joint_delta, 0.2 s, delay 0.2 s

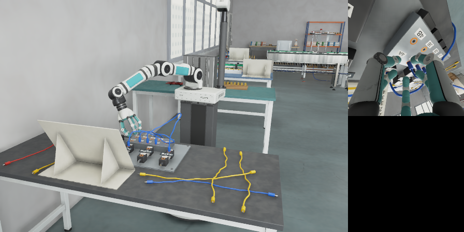R joints 17 71 40 30 77 -109, 781 -88 914, 5 49 -87, 9 87 49, 47, tips 0 -32 147, 29 -10 147, 19 27 147, -18 25 147, -29 -10 146. Torso joints 698. Base. Camera 2144 796 1499, -87 -40 -29, -42 91 1

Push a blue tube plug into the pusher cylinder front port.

R507502488497512498498t500500500i500500500m500498499r500500500l500500500 B500500500
